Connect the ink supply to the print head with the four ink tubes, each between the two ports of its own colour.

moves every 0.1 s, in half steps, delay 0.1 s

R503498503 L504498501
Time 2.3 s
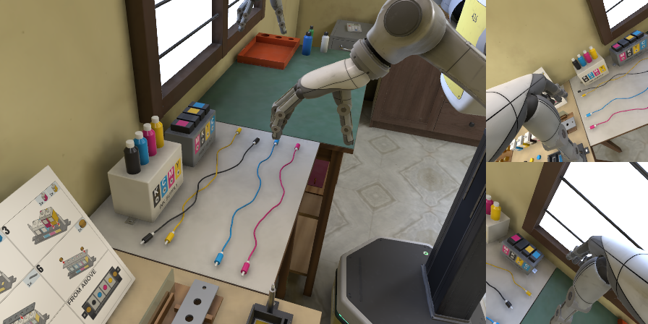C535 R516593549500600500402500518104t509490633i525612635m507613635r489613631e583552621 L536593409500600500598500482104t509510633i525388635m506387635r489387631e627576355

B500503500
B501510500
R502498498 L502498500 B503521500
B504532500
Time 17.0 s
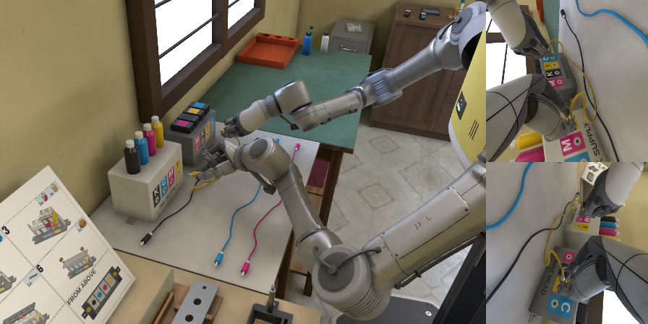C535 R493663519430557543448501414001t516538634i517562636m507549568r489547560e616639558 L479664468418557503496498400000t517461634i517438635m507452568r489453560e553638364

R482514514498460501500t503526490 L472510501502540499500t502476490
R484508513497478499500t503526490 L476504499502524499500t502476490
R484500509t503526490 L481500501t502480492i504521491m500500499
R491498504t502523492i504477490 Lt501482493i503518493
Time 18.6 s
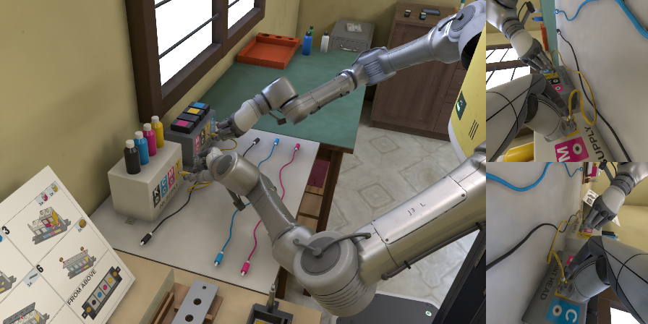C535 R486667521422556526468500405002t516537634i518562636m507549568r489547560e611625568 L471667471420555525470501405001t517462634i517437635m507452567r489453560e544625358

R496498500 L496498500
Rt503515495i502485495 Lt502487496i502513496
Rt503518494i503482493 Lt502484494i502515494
Rt503521493i503480492 Lt503481493i503518493
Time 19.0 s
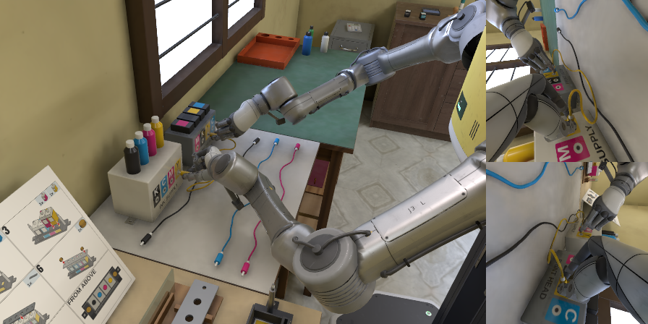C535 R486667521421556526468500405002t516538634i518562636m507549568r489547560e610625568 L471666471420555525470501405001t517462634i517437636m507452567r489453560e543625359

Rt503523491i503477490 Lt503479492i504520492
Rt504524491i504476490 Lt503479492i504522491
Rt504526490i502473488 Lt503477490i503524489
Rt504526490 Lt503477490
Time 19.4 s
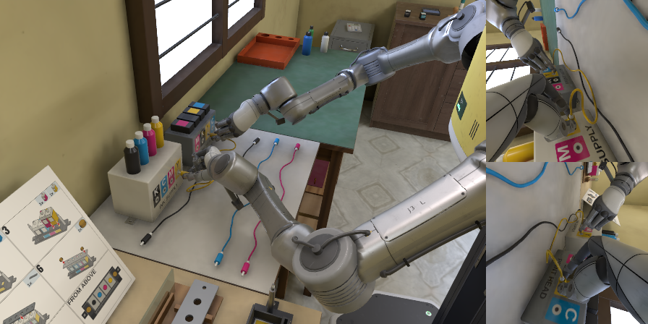C535 R486667521421556526468500405001t517538634i517562636m507549568r489547560e610625568 L471666471420555525470501405000t517461633i519437636m507452567r489453560e543625359

R498498501t504526490i505474488 Lt503477491
Rt504526490 Lt503477491
Rt505529488i505471486 Lt504474489i504527488
R496496502t506537482i507464480 L497498499t505466483i506534482
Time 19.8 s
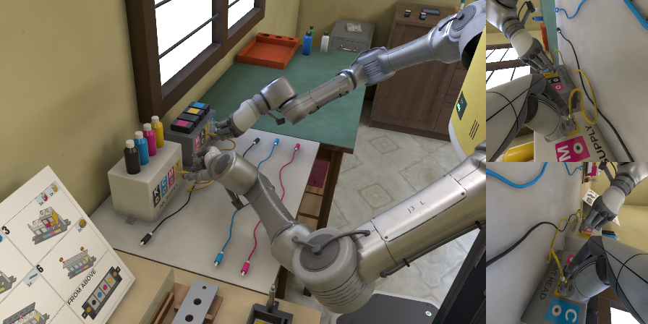C535 R485667521421556526468500405001t516538634i518561636m507549568r489547560e610625568 L471666471420555525470501405000t517461633i518437635m507452567r489453560e543625359

R495496504t506538481i507463479 L496498500t505465482i506535481
R493496505t506538481i508463479 L493500499t506465482i507536480
R491498506t506538481 L491500499t505465482
R491500506t506537481i508462478 L489500500t505465482
